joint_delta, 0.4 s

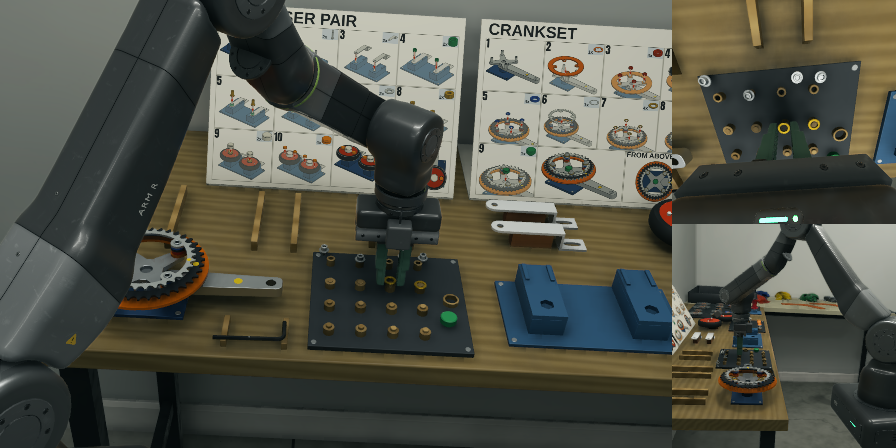R joints 43 52 73 0 54 -36, 439 -437 27, 0 0 -100, -11 -99 0, 17. Torso joints 478. Base. Camera -441 -231 737, 81 -11 -57, -10 -99 5

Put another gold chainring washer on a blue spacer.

R466428537500534534496 B500500500
